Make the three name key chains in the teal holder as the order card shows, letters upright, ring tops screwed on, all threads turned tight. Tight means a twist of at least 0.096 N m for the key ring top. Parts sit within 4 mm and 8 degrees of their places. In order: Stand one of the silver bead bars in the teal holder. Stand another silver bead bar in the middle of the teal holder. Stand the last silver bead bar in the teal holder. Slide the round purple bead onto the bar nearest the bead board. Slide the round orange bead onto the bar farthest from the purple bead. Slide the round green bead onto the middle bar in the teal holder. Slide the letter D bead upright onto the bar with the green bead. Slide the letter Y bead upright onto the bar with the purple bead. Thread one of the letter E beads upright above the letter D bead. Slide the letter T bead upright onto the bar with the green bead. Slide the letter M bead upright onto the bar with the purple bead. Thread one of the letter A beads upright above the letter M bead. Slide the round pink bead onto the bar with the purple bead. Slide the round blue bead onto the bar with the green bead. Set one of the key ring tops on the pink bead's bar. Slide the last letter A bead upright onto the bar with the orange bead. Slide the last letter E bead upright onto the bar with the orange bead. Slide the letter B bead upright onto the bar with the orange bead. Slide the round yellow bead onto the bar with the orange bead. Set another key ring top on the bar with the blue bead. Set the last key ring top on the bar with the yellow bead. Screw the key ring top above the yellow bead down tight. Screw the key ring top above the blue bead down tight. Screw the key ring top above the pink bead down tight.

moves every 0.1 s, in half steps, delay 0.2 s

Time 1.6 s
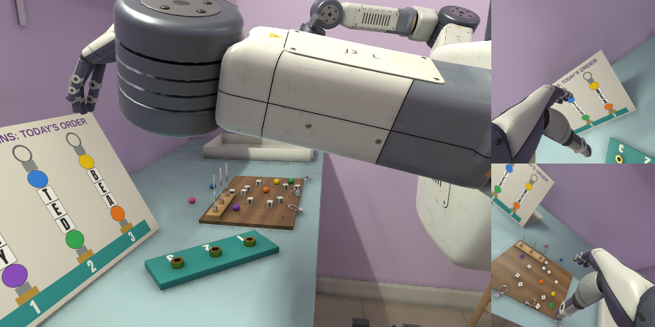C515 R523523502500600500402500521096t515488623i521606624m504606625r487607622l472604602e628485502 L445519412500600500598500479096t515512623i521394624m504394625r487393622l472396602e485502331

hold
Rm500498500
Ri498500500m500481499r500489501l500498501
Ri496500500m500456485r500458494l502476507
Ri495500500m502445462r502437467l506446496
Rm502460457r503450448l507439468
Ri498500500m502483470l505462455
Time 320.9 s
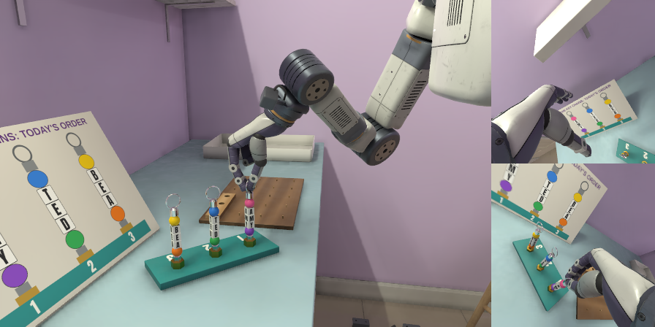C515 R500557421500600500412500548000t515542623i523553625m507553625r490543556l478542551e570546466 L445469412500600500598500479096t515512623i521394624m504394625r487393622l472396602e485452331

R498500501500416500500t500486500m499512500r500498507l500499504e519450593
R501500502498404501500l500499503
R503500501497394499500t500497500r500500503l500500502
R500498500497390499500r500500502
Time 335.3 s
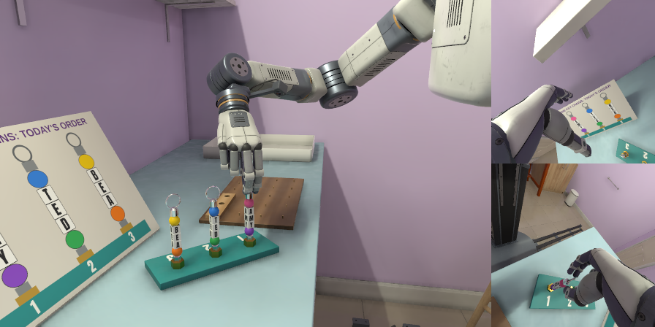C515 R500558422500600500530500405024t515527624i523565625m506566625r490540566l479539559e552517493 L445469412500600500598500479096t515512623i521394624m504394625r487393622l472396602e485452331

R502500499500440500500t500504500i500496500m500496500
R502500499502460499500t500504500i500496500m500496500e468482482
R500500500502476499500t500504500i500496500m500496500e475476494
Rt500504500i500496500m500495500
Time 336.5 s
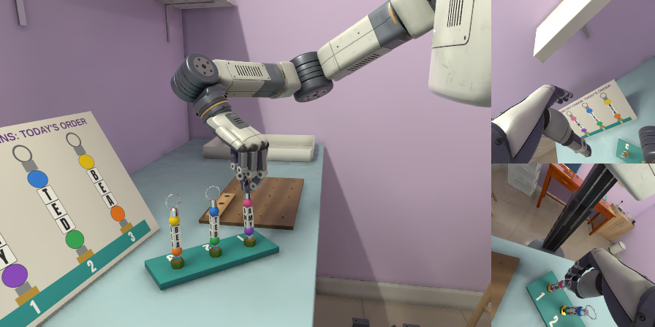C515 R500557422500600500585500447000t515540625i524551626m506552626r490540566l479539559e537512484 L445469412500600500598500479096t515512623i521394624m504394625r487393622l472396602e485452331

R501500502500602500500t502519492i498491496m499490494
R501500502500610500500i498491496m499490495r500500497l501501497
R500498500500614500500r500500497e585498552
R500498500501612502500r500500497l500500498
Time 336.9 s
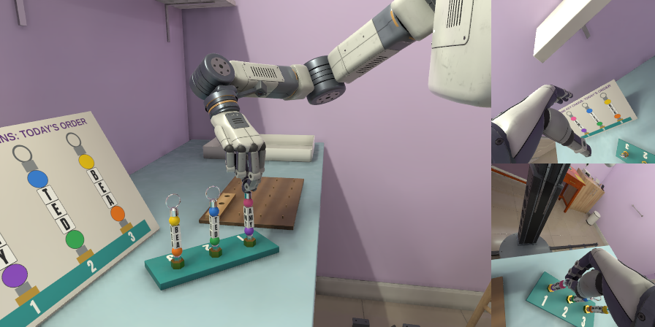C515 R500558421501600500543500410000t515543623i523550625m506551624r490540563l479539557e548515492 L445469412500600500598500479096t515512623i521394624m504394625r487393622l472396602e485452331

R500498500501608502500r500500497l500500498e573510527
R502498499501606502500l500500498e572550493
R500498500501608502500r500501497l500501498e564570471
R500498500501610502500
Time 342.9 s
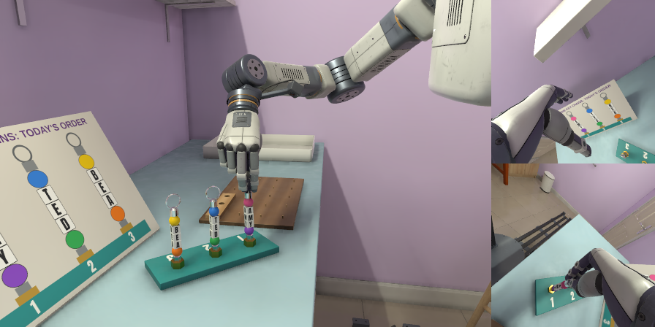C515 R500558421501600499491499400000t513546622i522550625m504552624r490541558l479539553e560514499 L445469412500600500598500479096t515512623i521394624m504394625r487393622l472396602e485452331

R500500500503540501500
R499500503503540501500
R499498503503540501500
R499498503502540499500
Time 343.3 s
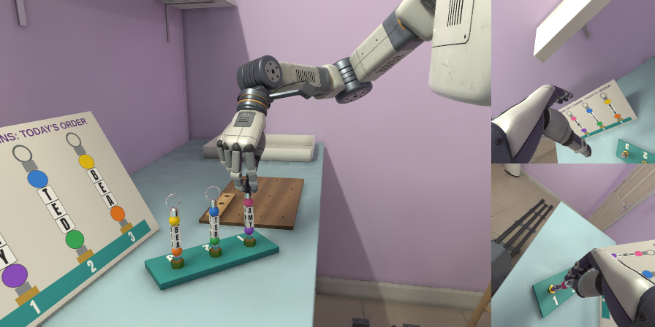C515 R500558421501600499460500409000t512546622i523548625m504553624r490542556l478541551e566515501 L445469412500600500598500479096t515512623i521394624m504394625r487393622l472396602e485452331

R498498501502540499500t509526487i496486493m501485492r500501500l500501500
R499500503503538501500
R499500503504526501500
R501500502504512499500
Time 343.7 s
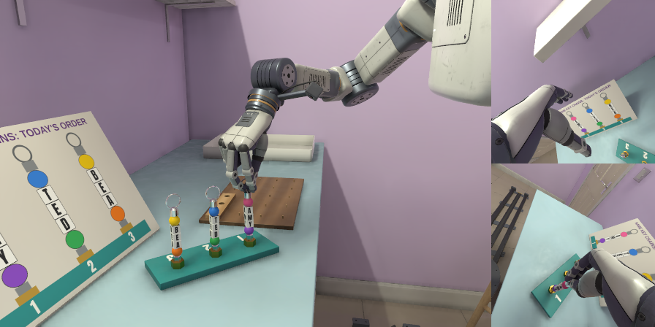C515 R500558421501600498435499424000t511546622i523547624m505554625r490542556l478541551e569517501 L445469412500600500598500479096t515512623i521394624m504394625r487393622l472396602e485452331

Rt510527486m497483491
hold
hold
R501500502502498499500t507517493i498492497m498489495
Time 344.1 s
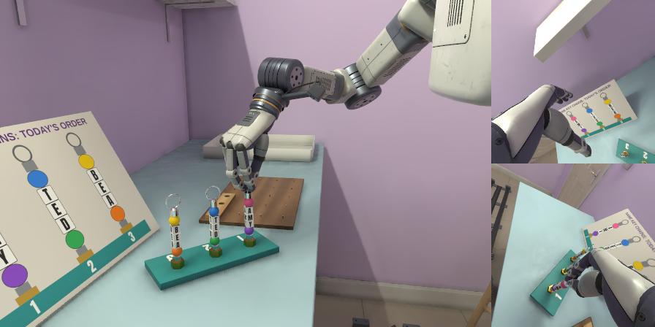C515 R500557421500600499427499432000t512545623i522547624m508554625r490543556l478542551e570518500 L445469412500600500598500479096t515512623i521394624m504394625r487393622l472396602e485452331

R501502502502494499500t501503499i500499499m500498499
R501502502504492499500t500498500i500502500m501502500
R501502502504490499500t500497500i501506501m501504500
R500500500501488497500t501492500i500509500m500508500r500499501l500499501
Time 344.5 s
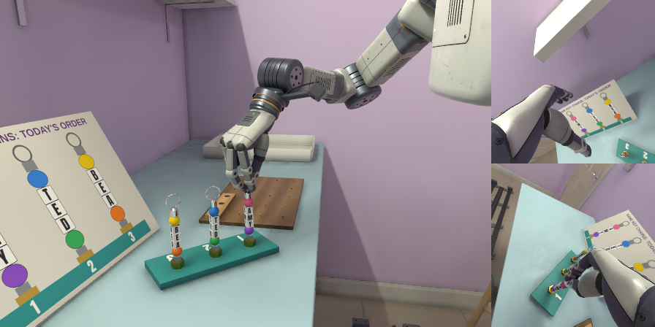C515 R500557421500600499429499430000t511544623i523548625m507555625r490543556l478542551e570518501 L445469412500600500598500479096t515512623i521394624m504394625r487393622l472396602e485452331

R498500501500486500500t503479501i501519501m501518500r500498504
R500500500500484500500t504478500i500516500m500519499r500499503l501499503
R500500500500480500500t503487501i500512500m499509500r500499507l501498506
R500500500500474500500t501497501i500505500m498500501r500499505l501499504
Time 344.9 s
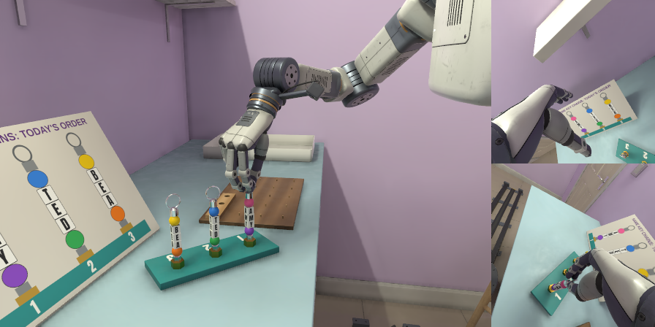C515 R500557421500600500435500424011t512535623i523558625m508564625r490542558l478541552e569517501 L445469412500600500598500479096t515512623i521394624m504394625r487393622l472396602e485452331

R500500500500472500500m499496501r500499505l500500503
R500500500500476500500r500500502l500500502
R500500500499482498500r500500502
R500500500499490498500
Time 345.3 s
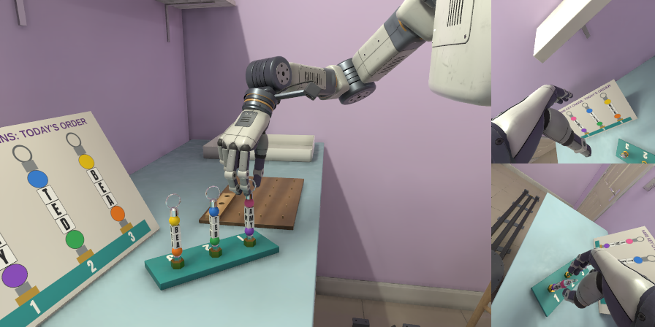C515 R500558421500600500450500414034t515522625i523570625m506572625r490540564l478540557e567515501 L445469412500600500598500479096t515512623i521394624m504394625r487393622l472396602e485452331

R500498500498496501500
Rl501499501
hold
hold
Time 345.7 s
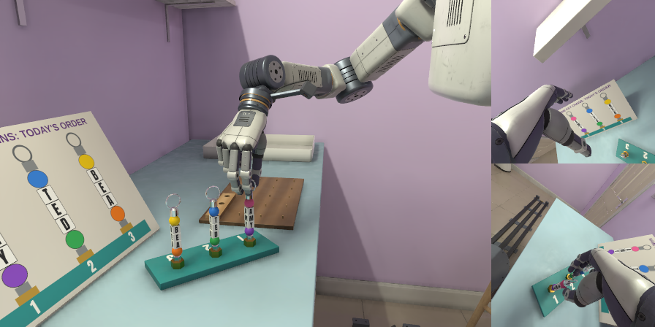C515 R500558421501600500457500409033t515523625i524570625m507571625r490540566l478540559e566515501 L445469412500600500598500479096t515512623i521394624m504394625r487393622l472396602e485452331

R508482505496490508500
R520462514489476517500
R540452528477458525500
R559452538469446531500
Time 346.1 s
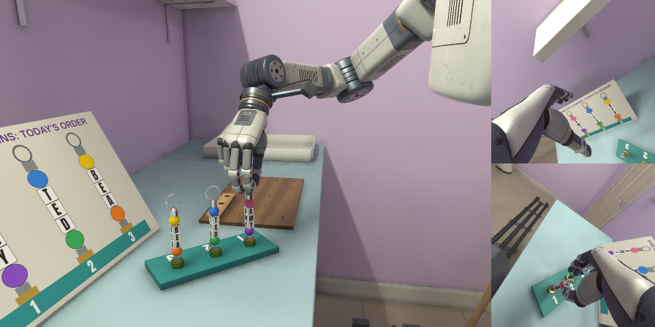C515 R501556421498600498460498408033t515523625i524570625m507571625r490540566l479539560e567514502 L445469412500600500598500479096t515512623i521394624m504394625r487393622l472396602e485452331

R563456545464442530500e586466533
R561462546461440527500e576500509
R555472542461442522500e552518496
R541486532466450517500
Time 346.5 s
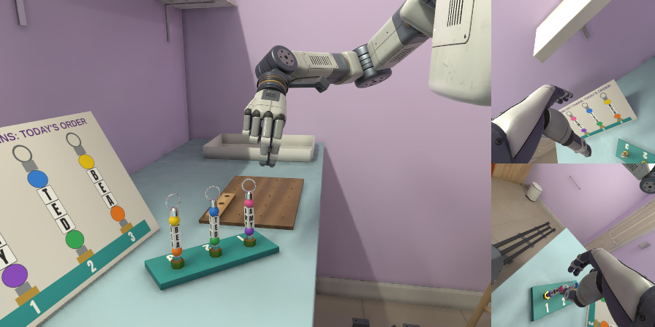C515 R511546428483595475498474403033t515523625i524570625m507571625r490540566l479539560e582505511 L445469412500600500598500479096t515512623i521394624m504394625r487393622l472396602e485452331

R525496521476464509500
R512500509486480503500
hold
hold
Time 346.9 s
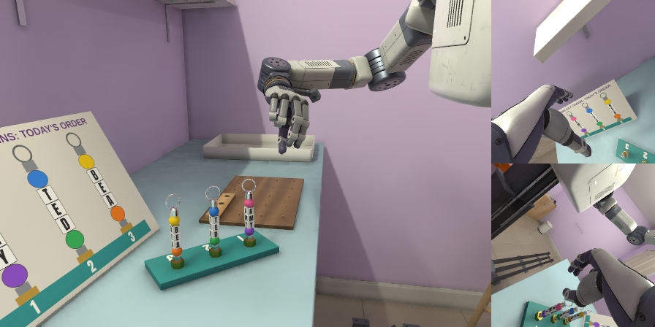C515 R520541434484583447535454418033t515523625i524570625m507571625r490540566l479539560e589509510 L445469412500600500598500479096t515512623i521394624m504394625r487393622l472396602e485452331

hold
hold
hold
hold
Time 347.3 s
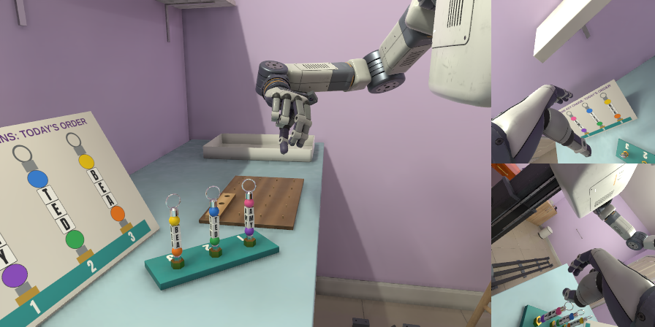C515 R520541434486582445537453420033t515523625i524570625m507571625r490540566l479539560e589510509 L445469412500600500598500479096t515512623i521394624m504394625r487393622l472396602e485452331

hold
hold
hold
hold
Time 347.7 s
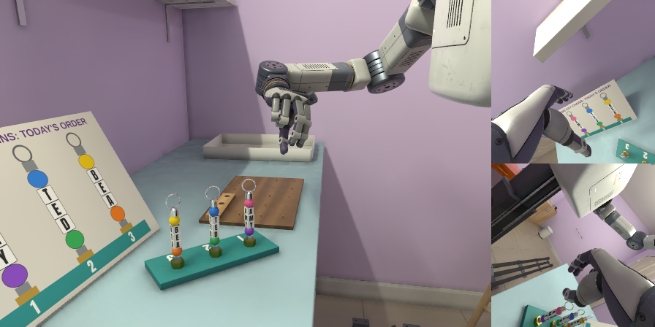C515 R520541434486582445537453420033t515523625i524570625m507571625r490540566l479539560e589510509 L445469412500600500598500479096t515512623i521394624m504394625r487393622l472396602e485452331

hold
hold
hold
hold
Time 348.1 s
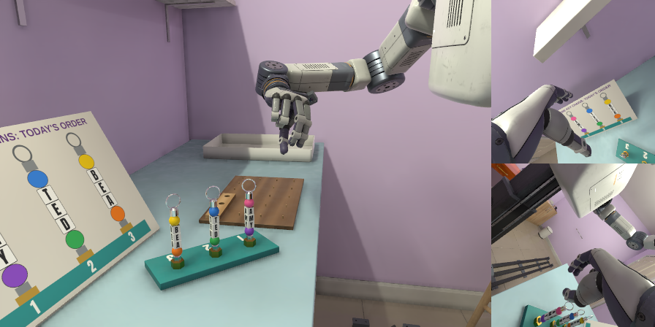C515 R520541434486582445537453420033t515523625i524570625m507571625r490540566l479539560e589510509 L445469412500600500598500479096t515512623i521394624m504394625r487393622l472396602e485452331

done
